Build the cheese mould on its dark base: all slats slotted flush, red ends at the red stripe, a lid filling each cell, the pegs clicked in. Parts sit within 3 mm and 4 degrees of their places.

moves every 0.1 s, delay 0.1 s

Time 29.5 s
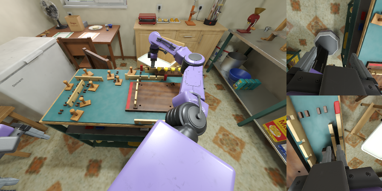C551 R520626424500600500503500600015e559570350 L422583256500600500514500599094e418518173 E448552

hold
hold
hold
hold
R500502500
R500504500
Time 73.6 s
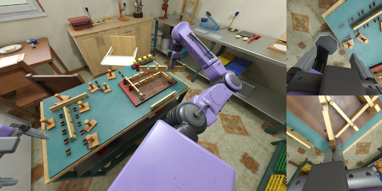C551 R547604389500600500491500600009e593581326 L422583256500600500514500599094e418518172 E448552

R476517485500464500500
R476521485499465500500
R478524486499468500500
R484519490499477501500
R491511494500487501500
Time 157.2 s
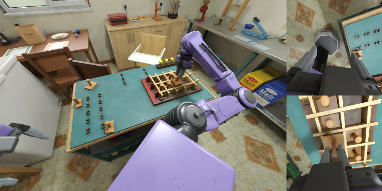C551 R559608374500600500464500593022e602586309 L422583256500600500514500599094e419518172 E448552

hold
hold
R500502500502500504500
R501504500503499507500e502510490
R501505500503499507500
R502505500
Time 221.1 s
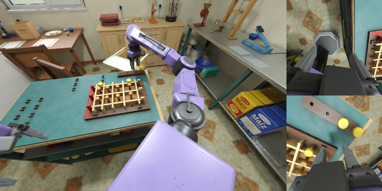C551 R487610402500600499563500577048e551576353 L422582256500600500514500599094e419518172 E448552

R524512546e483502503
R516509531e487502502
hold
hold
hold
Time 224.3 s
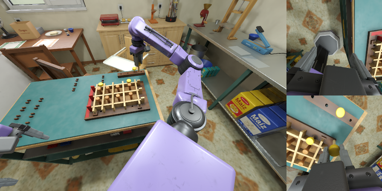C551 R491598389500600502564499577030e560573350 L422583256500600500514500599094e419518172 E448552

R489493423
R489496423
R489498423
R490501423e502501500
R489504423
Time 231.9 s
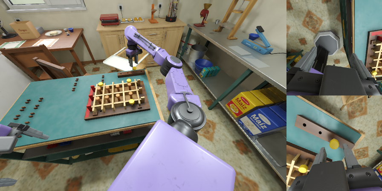C551 R481616416500600500564500577048e536577355 L422582256500600500514500599094e419518172 E448552

R500523500
hold
hold
R500501500500500500460
R500501500500500500460
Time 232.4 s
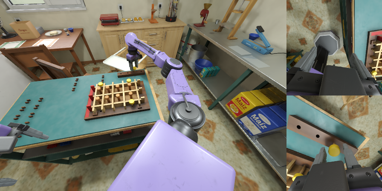C551 R481624416500600500564500577048e537579355 L422582256500600500514500599094e419518172 E448552

R500501500500500500466
hold
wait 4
R500482500
R499463498e496490500 Le500499500
R495448490e497486501
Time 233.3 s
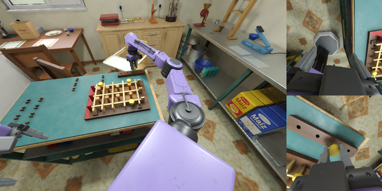C551 R481623416500600500564500577030e537579355 L422582256500600500514500599094e419518172 E448552

R489446477
R481453461
R475462449
R471471439
R468477434e506491499
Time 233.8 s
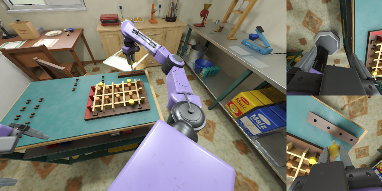C551 R475604405500600501564499577030e539573355 L422583256500600500514500599094e419518172 E448552

R467482431e502492499
R466486429e496493500
R465489429e491493500
R465491429
R465493429
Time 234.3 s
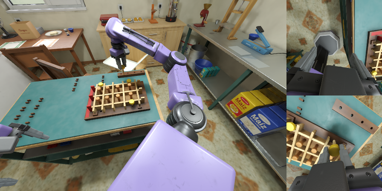C551 R464598381500600501564499577030e539570354 L422583256500600500514500599094e419518172 E448552

R465495428
R465497428e475492499
R465500428
R465503428
R465506429e463494495
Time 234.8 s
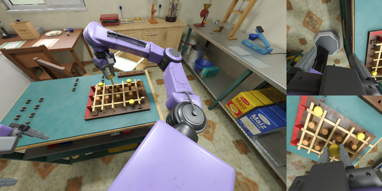C551 R450596351500600501564499577030e528566354 L422583256500600500514500599094e419518172 E448552

R466509430e460495493
R467515433e460500492
R472522443e466506493
R478527456
R487523473
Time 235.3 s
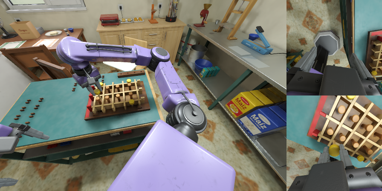C551 R438601326501600501564499577030e514566351 L422583256500600500514500599094e419518172 E448552

hold
R498506494
hold
hold
R500500500
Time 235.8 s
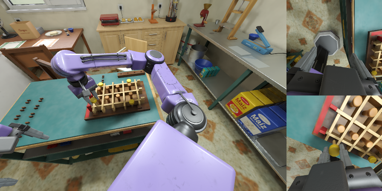C551 R435606321500600500564500577030e512567350 L422583256500600500514500599094e419518172 E448552

R500501501
R500507501
R500515501
R500526500e501518502
R500534500
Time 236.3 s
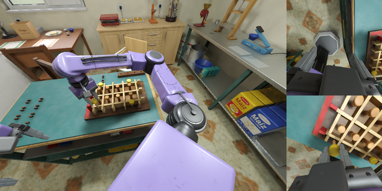C551 R435609321500600500564500577030e512569351 L422583256500600500514500599094e419518172 E448552

R500533500
R500526500
R500517500
R501512500
hold
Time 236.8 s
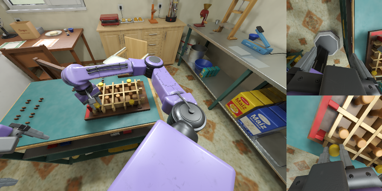C551 R435619321500600500564500577030e513575351 L422583256500600500514500599094e419518172 E448552

hold
hold
R500501500
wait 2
R500505500
R500509500
R500512500
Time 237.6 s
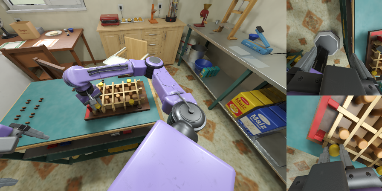C551 R435620321500600500564500577030e513576351 L422583256500600500514500599094e419518172 E448552

R500513500
R500514500
R500514500e501512500
Re501511500
hold
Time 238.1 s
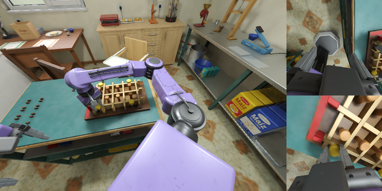C551 R435622321499600501564500577030e512577352 L421583256500600500514500599094e419518173 E448552

hold
hold
R500512501
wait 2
R500508501
R500504501
R500502501
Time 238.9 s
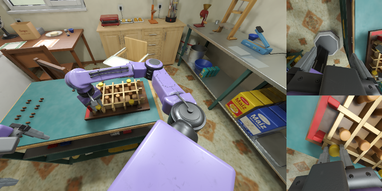C551 R435623321499600501564500577030e512578352 L421583256500600500514500599094e418518173 E448552

R500500501500500499512
hold
hold
hold
hold
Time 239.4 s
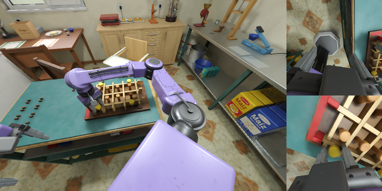C551 R435623321500600500564500577042e513577351 L422583256500600500514500599094e419518172 E448552

hold
hold
R500483500
R501466501
R503448504e503472500
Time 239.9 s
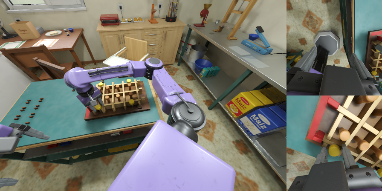C551 R435619321500600500563500577042e513575351 L422583256500600500514500599094e419518172 E448552

R506440507e505467499
R510437512e509468499
R513438516e513467499
R515445519e515471499
R515455519e515476499
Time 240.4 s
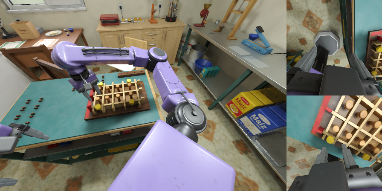C551 R438598325500600500564500577042e515565351 L422583256500600500514500599094e419518172 E448552

R512470514500500500500
hold
hold
hold
hold
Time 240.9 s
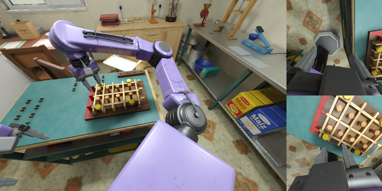C551 R442588329500600500564500577042e519558351 L422583256500600500514500599094e419518172 E448552

hold
hold
hold
hold
hold
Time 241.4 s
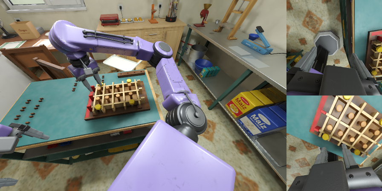C551 R442588329500600500564500577042e519558351 L422583256500600500514500599094e419518172 E448552

hold
hold
hold
hold
hold
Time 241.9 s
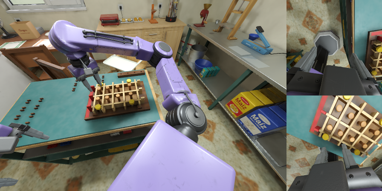C551 R442588329500600500564500577042e519558351 L422583256500600500514500599094e419518172 E448552

done
